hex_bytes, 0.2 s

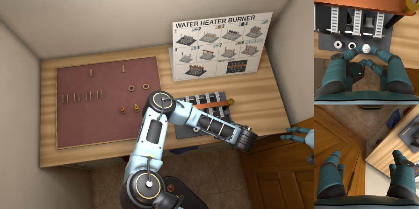R 515 836 110, 0 100 0, -74 0 67, 112, tips 19 -66 131, 19 66 131, -19 66 131, -19 -66 131. L 270 984 204, -9 93 37, 97 0 25, 12, tips 19 14 130, 19 -15 131, -19 -6 130, -19 6 130. Base. Camera 1077, 0 95 30, 100 0 0

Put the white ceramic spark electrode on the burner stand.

8008008008008008000008008008008008008008008008008008008007DE7F886881582180BFFF800800800800800800800800800800800800800800800
